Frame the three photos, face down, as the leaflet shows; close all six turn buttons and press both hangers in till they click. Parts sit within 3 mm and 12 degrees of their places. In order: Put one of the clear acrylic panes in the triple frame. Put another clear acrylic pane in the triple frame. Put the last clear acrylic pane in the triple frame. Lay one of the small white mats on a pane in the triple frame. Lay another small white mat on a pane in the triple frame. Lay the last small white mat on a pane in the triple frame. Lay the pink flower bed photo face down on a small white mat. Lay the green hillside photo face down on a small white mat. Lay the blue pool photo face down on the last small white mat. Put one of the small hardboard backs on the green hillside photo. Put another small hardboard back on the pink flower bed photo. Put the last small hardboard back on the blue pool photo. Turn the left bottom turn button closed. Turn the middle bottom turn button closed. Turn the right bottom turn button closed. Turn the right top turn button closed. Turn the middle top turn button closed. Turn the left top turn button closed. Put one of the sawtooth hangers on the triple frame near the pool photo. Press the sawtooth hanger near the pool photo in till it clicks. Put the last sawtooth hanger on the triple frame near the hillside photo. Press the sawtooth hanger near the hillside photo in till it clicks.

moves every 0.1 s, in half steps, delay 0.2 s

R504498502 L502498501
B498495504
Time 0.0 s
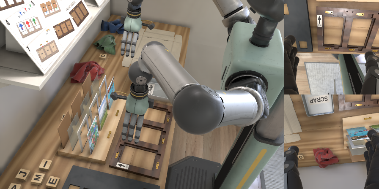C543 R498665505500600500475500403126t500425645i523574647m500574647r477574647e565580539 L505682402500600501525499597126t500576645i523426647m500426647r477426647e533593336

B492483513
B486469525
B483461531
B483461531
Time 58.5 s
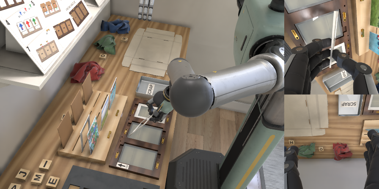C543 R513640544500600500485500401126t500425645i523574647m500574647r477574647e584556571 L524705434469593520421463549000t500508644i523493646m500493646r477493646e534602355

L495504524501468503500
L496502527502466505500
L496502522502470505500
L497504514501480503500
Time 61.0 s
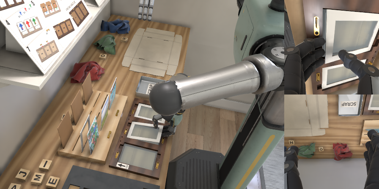C543 R513640545500600500485500401126t500425645i523574647m500574647r477574647e584557571 L536731437467594508408466522026t500523644i523479646m500479647r477479646e525625376

hold
hold
L502482496t500496500i500503500m500503500r500503500
L496462494t500494500i500505500m500505500r500505500
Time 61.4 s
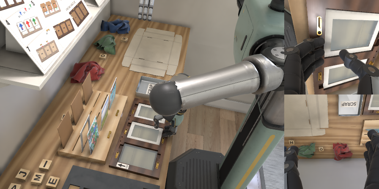C543 R513640545500600500485500401126t500425645i523574647m500574647r477574647e584557571 L537731437467594508408466522028t500524645i523478646m500479647r477478646e525625376

L481438489499500497500
L461422483498498495500t500495500i500505500m500505500r500505500
L432420475498498495500t500497499i500501500m500501500r500501500
L407426472498498495500t500493497i500503499m500504499r500503499
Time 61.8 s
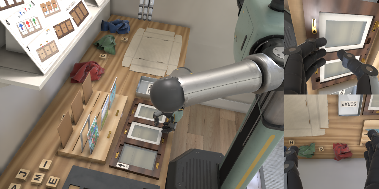C543 R513640545500600500485500401126t500425645i523574647m500574647r477574647e584557571 L533719435469595508408468522018t500519645i523483646m500483647r477483646e526615371

L392432471499498493500t500499500i500500501m500501500r500499500e527442444
L389436472499498493500t500495498i500503499m500503499r500503499e525448459
L384434472498498495500t500491497i500505499m500505499r500505499
L388436474498498495500t500502501i500501500m500499501r500499501
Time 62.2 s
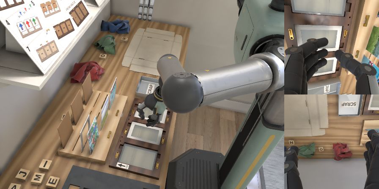C543 R513640544500600500485500401126t500425645i523574647m500574647r477574647e584556571 L510704429474596506406473521012t500515644i523484647m500485646r477484646e532602359

L382444473499498493500t500498500i500502500m500501500r500501500
L382458473497498492500t500505502i500498501m500498501r500498501
L376474475498498495500e479490543
L375490479498498495500e471498559
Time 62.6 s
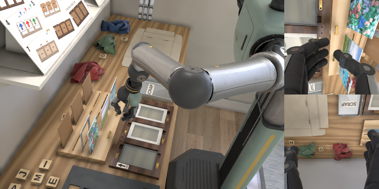C543 R514640545500600500485500401126t500425645i523574647m500574647r477574647e584556571 L485692423479598505404479520008t500513644i523487646m500487646r477486646e532597359

L384506483m500499500e468506569
L407516490499498497500e470516570
L436518495
L466516501
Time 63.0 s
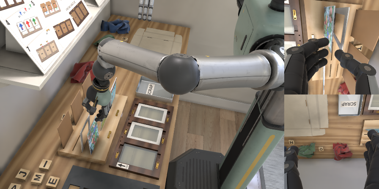C543 R513640545500600500485500401126t500425645i523574647m500574647r477574647e584557571 L460693420483599504403483519012t500515644i523486647m500486647r477485646e527597372

L488508501499500502500
hold
hold
L503500499
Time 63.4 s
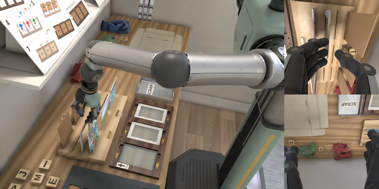C543 R513640545500600500485500401126t500425645i523574647m500574647r477574647e584557571 L455695420483599504403483519012t500515644i523486647m500486646r477485646e525599376

hold
hold
L505506498
L508516497
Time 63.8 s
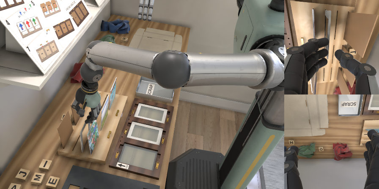C543 R513640545500600500485500401126t500425645i523574647m500574647r477574647e584557571 L455695420483599504403483519012t500515644i523486647m500486646r477485646e525599376

L508524497
L503526499
L501520498
L503512499
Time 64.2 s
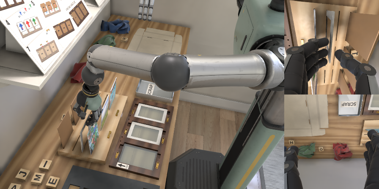C543 R513640545500600500485500401126t500425645i523574647m500574647r477574647e584557571 L456700420483598504403483519012t500515644i523486647m500486646r477485646e525602376

L502504501
hold
hold
hold
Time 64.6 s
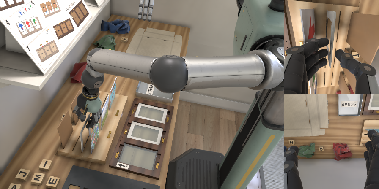C543 R513640545500600500485500401126t500425645i523574647m500574647r477574647e584557571 L456702420483599504403483519012t500515644i523486647m500486646r477485646e524603376

Lt500498501i500503500m500503500r500503500
Lt500496501i500505500m500505500r500505500
hold
Lt500495500i500505500m500505500r500505500
Lt500494500i500505500m500505500r500505500
Lt500494500i500505500m500505500r500505500
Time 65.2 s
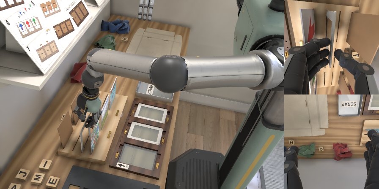C543 R513640545500600500485500401126t500425645i523574647m500574647r477574647e584557571 L456702420483599504403483519005t500513645i523490647m500490647r477489647e524603376

L503494499t500499500i500501500m500501500r500501500
L505488498t500494496i500503498m500503498r500502498
L510476498501500503500t500488493i500506497m500505497r500505497
L518460495501500507500t500484491i500508496m500507496r500507496
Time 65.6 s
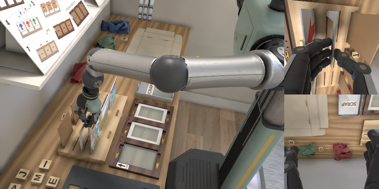C543 R513640545500600500485500401126t500425645i523574647m500574647r477574647e584557571 L456702420483599504403483519001t500510646i523492647m500492647r477492647e524603376

L526442493502500510500t500486493r500507497
L533424492503500513500m500507497
L533406492503500513500
L526392493503500513500
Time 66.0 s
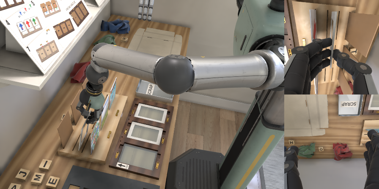C543 R513640545500600500485500401126t500425645i523574647m500574647r477574647e584557571 L460692419478597505404477519000t500508644i523493646m500492646r477492646e529596366

L530392493503502513500e535448459
L543408490502506510500
L568434480501512507500
L595466469500518504500
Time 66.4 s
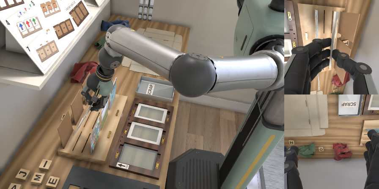C543 R513640545500600500485500401126t500425645i523574647m500574647r477574647e584557571 L466670417468594507407467519000t500508644i523493646m500492646r477492646e537586355

L611494461501522503500
L610520462501522498500
L601546467501520498500
L583566476501518498500e543538452
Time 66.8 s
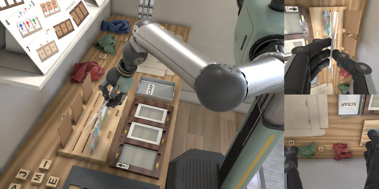C543 R514640545500600500485500401126t500425645i523574647m500574647r477574647e584557571 L486664411466593512412464531000t500508644i523493646m500492646r477492646e551589338

L570580479499516497500
L567588482498514499500
L567586482500512500500
L565582481502512501500
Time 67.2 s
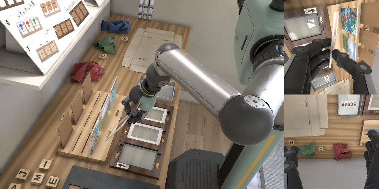C543 R513640544500600500485500401126t500425645i523574647m500574647r477574647e584557571 L503679405469594516417465542000t500508644i523493646m500492646r477492646e559598329

L554566484500510500500
L538546490500508500500
L521526494i500509496m500508497
hold
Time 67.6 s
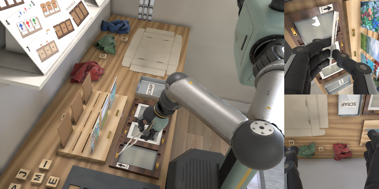C543 R514640544500600500485500401126t500425645i523574647m500574647r477574647e584556571 L515696401470594518420465549000t500508644i523493646m500492646r477492646e567606324

L504500502
hold
hold
hold
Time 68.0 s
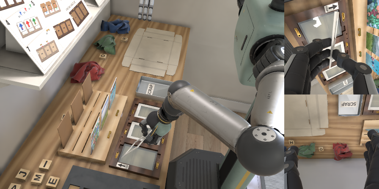C543 R513640544500600500485500401126t500425645i523574647m500574647r477574647e583557571 L517698401470593519421465550000t500508644i523493646m500493646r477492646e568607323

L500508500
L499518502
L499526502501498503500
L496528503
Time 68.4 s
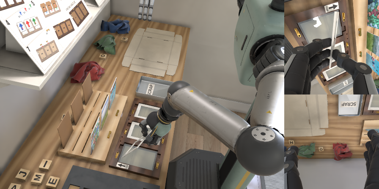C543 R513640544500600500485500401126t500425645i523574647m500574647r477574647e584556571 L517700401470594519421465550000t500508644i523493646m500493646r477492646e567608323

L497524505501494503500t500488495
L497516510501488503500
L498510517501478503500
L495504524501468503500
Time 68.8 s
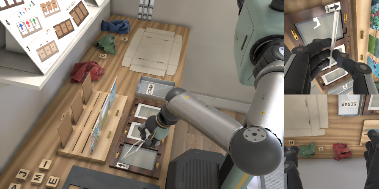C543 R513640544500600500485500401126t500425645i523574647m500574647r477574647e584556571 L516706402468593518419463545000t500508644i523493646m500493646r477492646e564609325

L494502526501466503500
L495502524501470503500
L498502517501478503500
L502502510501488503500
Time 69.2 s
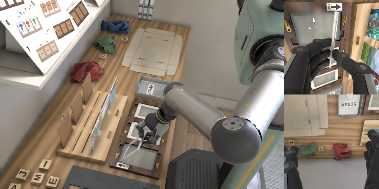C543 R513640544500600500485500401126t500425645i523574647m500574647r477574647e584556571 L514707407463592511411461525000t500508644i523493646m500493646r477492646e554609332

L504502502
hold
hold
hold
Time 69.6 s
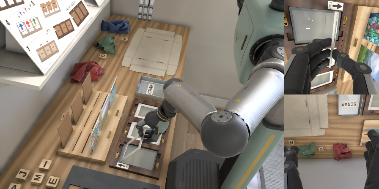C543 R514640544500600500485500401126t500425645i523574647m500574647r477574647e584556571 L514707408461592509411460520000t500508644i523493646m500493646r477492646e551609334

L504504500t500491496i500506497m500506497r500506498
L507512499t500497499i500502499m500502499r500502499
L517524497499502497500t500501500i500499500m500499500r500499500
L527536495
L532548493500502496500t500501500m500499500r500499500
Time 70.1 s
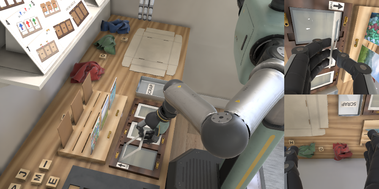C543 R513640545500600500485500401126t500425645i523574647m500574647r477574647e584556571 L515709408461592509411460521000t500508644i523492647m500492646r477492646e552611334

L532556493498500495500t500501500i500500499
L528560494498500495500t500503500i500498500m500497500r500497500
L524560496500500496500t500507500i500493500m500494500r500493500
L521550497t500511500i500490500m500490500r500490500
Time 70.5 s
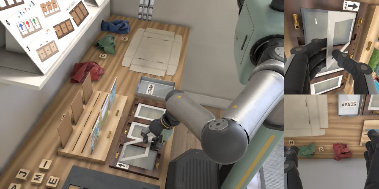C543 R513640544500600500485500401126t500425645i523574647m500574647r477574647e584557571 L521720406465593508409464522002t500510644i523491646m500491647r477490647e552617334

L521536497501500498500t500511500i500489500m500490500r500490500e509528495
L523520494t500509500e514520494
L523506494e515512492
L520500496m500498500
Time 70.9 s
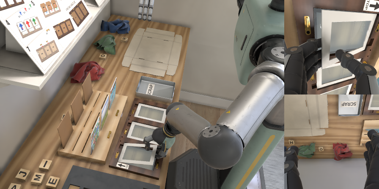C543 R513640544500600500485500401126t500425645i523574647m500574647r477574647e584557571 L526731405467594508408466522021t500519645i523481646m500481647r477481646e554623333

L514500498
L509498500
hold
hold
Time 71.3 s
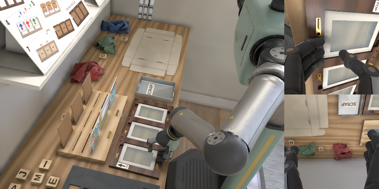C543 R513640544500600500485500401126t500425645i523574647m500574647r477574647e584557571 L529731405467594508409466522027t500523645i523478647m500478647r477478647e556623332

hold
L501482498t500497500i500504500m500504500r500503500
L499462497498500499500t500496500i500505500m500505500r500505500
L483436498498500495500i500505500m500505500
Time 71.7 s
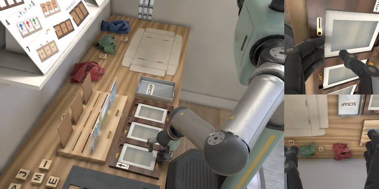C543 R513640544500600500485500401126t500425645i523574647m500574647r477574647e584557571 L529730404467594508409466522027t500523645i523479647m500479647r477479647e556623331

L462418499497500492500t500496500i500505500m500505500r500505500
L434412499497498492500t500496500
L411416501496498489500t500498500i500501500m500501500r500501500e464446524
L396418503495498487500t500494498i500504499m500504499r500503499e457444537
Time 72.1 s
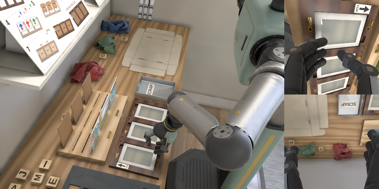C543 R514640544500600500485500401126t500425645i523574647m500574647r477574647e584557571 L524717404471595508407470522018t500519645i523484647m500484647r477484647e555617331

L392422503495496487500t500499500i500501500m500501500r500501500e454450544
L386426504497496487500t500496499i500503499m500503499r500502499
L387436503497498487500t500501501i500499500m500499500r500500501
L382452504497498487500
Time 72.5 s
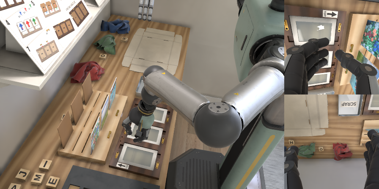C543 R513640544500600500485500401126t500425645i523574647m500574647r477574647e584557571 L498698404481598505404480520012t500516644i523486646m500487646r477486646e545604340

L381476506497498487500t500501501e435474593
L391500509495498491500e441474598
L401510507498498495500
L434516503
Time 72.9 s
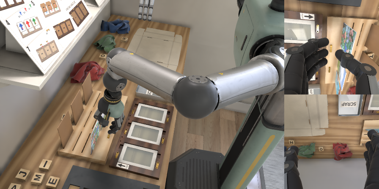C543 R513640544500600500485500401126t500425645i523574647m500574647r477574647e584557571 L473692406490599503402490520013t500516645i523486646m500486646r477486647e533598358

L465516503
L489508499499500502500
L499502497
hold
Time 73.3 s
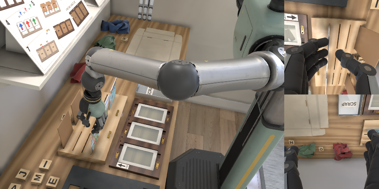C543 R513640545500600500485500401126t500425645i523574647m500574647r477574647e584557571 L463695407492600503402492519013t500516645i523486646m500486646r477486647e528600367

hold
L508508502
L513516500
L512522499
